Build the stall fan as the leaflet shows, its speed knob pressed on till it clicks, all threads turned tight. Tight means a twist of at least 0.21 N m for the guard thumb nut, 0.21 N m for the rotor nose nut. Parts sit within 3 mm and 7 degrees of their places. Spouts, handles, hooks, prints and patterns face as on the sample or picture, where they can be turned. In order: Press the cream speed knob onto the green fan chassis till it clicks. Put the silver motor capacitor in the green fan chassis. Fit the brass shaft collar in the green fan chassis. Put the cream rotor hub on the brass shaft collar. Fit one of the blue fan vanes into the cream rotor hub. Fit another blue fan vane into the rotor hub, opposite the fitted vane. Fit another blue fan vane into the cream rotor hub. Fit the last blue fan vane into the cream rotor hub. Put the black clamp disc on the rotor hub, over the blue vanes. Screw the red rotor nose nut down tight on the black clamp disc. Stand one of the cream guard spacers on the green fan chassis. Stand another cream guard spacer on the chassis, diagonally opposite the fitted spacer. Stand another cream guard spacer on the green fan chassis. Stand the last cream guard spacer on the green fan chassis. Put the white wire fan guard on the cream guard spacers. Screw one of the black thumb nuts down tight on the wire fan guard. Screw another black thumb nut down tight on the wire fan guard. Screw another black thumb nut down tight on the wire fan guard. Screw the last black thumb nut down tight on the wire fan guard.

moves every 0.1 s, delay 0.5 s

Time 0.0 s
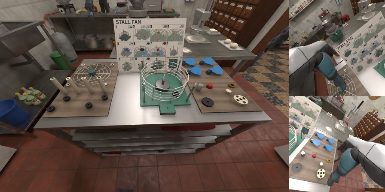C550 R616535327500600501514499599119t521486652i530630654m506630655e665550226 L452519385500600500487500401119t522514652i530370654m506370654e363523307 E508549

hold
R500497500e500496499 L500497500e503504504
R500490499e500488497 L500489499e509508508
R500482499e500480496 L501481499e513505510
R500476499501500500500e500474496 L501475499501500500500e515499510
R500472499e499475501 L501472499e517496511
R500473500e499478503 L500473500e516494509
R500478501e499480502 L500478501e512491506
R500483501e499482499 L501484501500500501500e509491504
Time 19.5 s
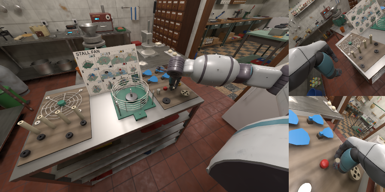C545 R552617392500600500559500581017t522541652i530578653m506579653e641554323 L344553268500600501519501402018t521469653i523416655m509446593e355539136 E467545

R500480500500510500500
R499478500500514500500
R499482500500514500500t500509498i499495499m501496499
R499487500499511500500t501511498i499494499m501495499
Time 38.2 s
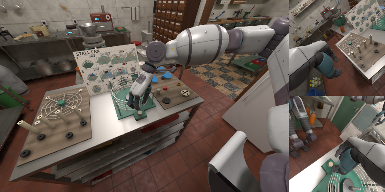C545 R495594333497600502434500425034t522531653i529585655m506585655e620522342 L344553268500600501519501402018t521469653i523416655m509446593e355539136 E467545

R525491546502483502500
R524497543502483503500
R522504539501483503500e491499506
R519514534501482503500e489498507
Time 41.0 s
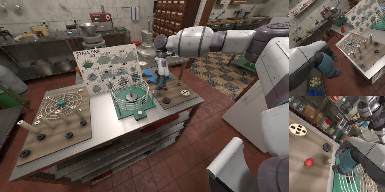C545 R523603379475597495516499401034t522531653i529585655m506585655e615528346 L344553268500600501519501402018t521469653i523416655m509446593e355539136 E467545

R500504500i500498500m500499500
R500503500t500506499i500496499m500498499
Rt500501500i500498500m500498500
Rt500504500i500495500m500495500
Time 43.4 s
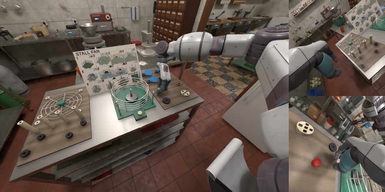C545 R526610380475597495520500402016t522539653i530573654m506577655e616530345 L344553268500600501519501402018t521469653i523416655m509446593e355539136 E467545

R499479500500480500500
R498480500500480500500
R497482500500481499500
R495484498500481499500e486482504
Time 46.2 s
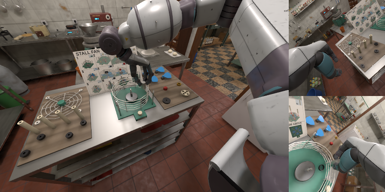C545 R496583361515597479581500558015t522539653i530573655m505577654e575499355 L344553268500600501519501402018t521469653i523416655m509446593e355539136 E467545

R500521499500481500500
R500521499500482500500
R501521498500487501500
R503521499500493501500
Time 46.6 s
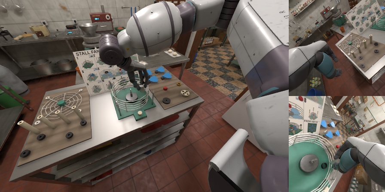C545 R494589360520597484562500579015t522539653i530573655m505577654e573500356 L344554268500600501519501402018t521469653i523416655m509446593e355540136 E467545

R505519499
R504514499e500504501
R502508499
R501504499t500510497i499494498m501495498
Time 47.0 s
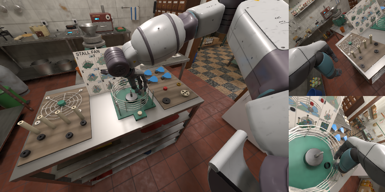C545 R494598359524597490538500592015t522539653i530573655m505577654e575504356 L344554268500600501519501402018t521469653i523416655m509446593e355539136 E467545

R501503499t500508498i499495498
hold
hold
hold
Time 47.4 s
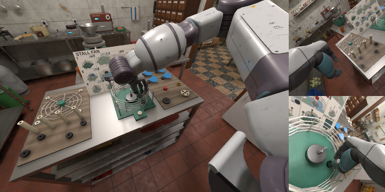C545 R495605359524597490535501594015t522539653i530573655m505577654e577507357 L344553268500600501519501402018t521469653i523416655m509446593e355539135 E467545

hold
hold
hold
hold
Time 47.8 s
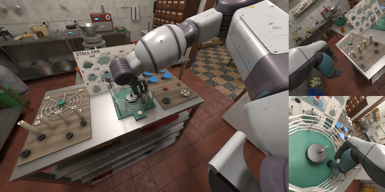C545 R495606358524597490535501594016t522538653i529573654m506577654e577508357 L344553268500600501519501402018t521469653i523416655m509446593e355539136 E467545

R500502501
R500504501501500500500
R500506501
R500506500
R501506500
R501505500
R500504500
R500505500t501512497
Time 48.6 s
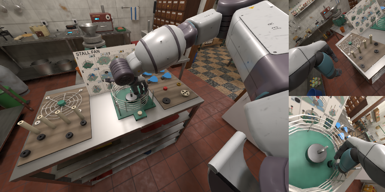C545 R495607359523597491535500594016t522538653i529573654m506577654e576508357 L344553268500600501519501402018t521469653i523416655m509446593e355539136 E467545

R501504501t501513497i500495499
Rt501515496i500494498
hold
hold
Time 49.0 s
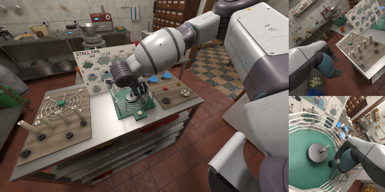C545 R495609359523597491535500594016t522538653i529573654m506576654e576509358 L344553268500600501519501402018t521469653i523416655m509446593e355539136 E467545

R501500500
R501497500
R501495501
R501495500
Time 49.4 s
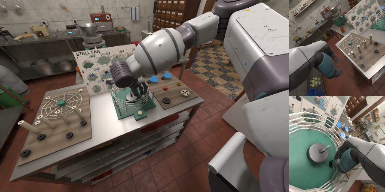C545 R495609359523597491535500594015t522538653i529572654m506576654e576510358 L344554268500600501519501402018t521469653i523416655m509446593e355539136 E467545

R500496500t500509498i500497500
R500497500t500510497i500497499
Rt500511497i500495499
Ri500495498
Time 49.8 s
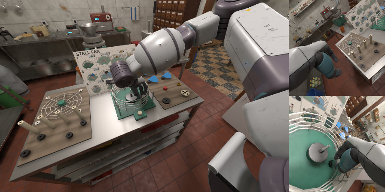C545 R495609359523597491535500594015t522539653i529572654m506577654e576509358 L344554268500600501519501402018t521469653i523416655m509446593e355539136 E467545

Rt500512497m501494498
hold
hold
hold
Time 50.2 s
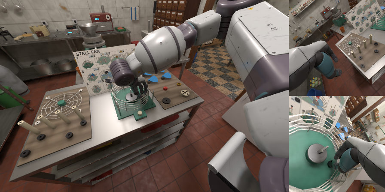C545 R496607359524597491535500594016t522539653i530573654m506577654e576509358 L344553268500600501519501402018t521469653i523416655m509446593e355539136 E467545

Ri499495498
Rt501513496
hold
hold
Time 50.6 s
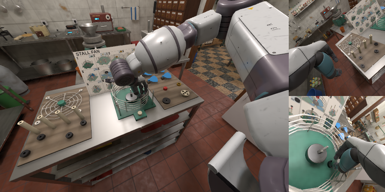C545 R496607359524597491535500594015t522539653i530573654m506577655e576509357 L344553268500600501519501402018t521469653i523416655m509446593e355539136 E467545

R500503500500499501500
R500505500501499501500
R500506499
R500505499
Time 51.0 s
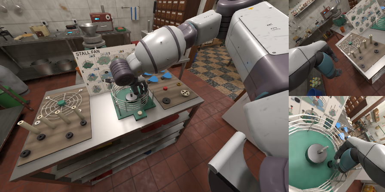C545 R496607359523597491535500594015t522539653i529573654m506577655e576509357 L344553268500600501519501402018t521469653i523416655m509446593e355539136 E467545

R500504500
R501504500
R501504501
hold
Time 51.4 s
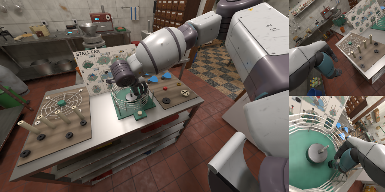C545 R495608359523597492534500594015t522539653i529573654m506577655e577509358 L344553268500600501519501402018t521469653i523416655m509446593e355539136 E467545

hold
hold
R501500500
R501497500
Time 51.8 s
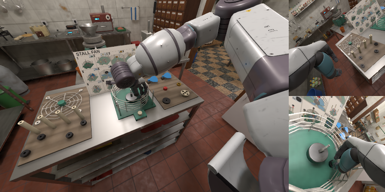C545 R495609359523597493534499594015t522539653i529572654m506577654e576510358 L344553268500600501519501402018t521469653i523416655m509446593e355539136 E467545

R500495501
R500495500
R500496500
R500497500
hold
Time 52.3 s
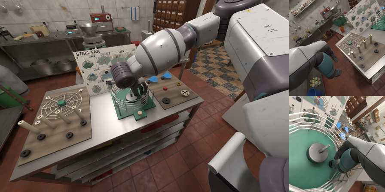C545 R495609359523597493534499594015t522539653i529572653m506577654e576510358 L344553268500600501519501402018t521469653i523416655m509446593e355539136 E467545

hold
hold
hold
hold
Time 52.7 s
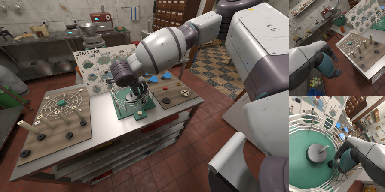C545 R496607359523597492534499594015t522539653i529572654m506577655e577509358 L344553268500600501519501402018t521469653i523416655m509446593e355539136 E467545

hold
Ri500495499m500493497
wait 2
R498502499e496497500
R497504499
R498506500
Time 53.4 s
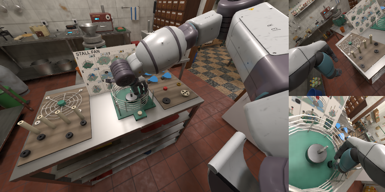C545 R496607359523597492534499594015t522539653i529573654m506577655e577509357 L344553268500600501519501402018t521469653i523416655m509446593e355539136 E467545

R499506500
R500505500
R500503500
hold
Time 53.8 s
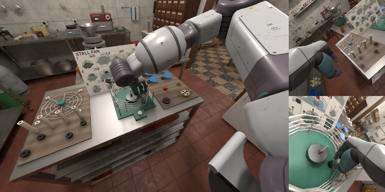C545 R495607358523597492534500594015t522539653i529572654m506577654e576508357 L344553268500600501519501402018t521469653i523416655m509446593e355539136 E467545

hold
hold
hold
R501504500
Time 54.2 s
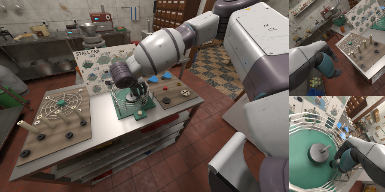C545 R495609358523597492534499594015t522539653i529572654m506577654e575509358 L344553268500600501519501402018t521469653i523416655m509446593e355539136 E467545

R501507500
R500507500
R500504500
hold
hold
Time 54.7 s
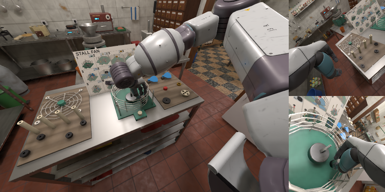C545 R495610358523597492534499594015t522539653i529572654m506577654e575509358 L344553268500600501519501402018t521469653i523416655m509446593e355539136 E467545

Rt500507498i500498499m500496498
Rt499500500i500499500m500499500
Rt500499500i500501500m500501500
R500500501
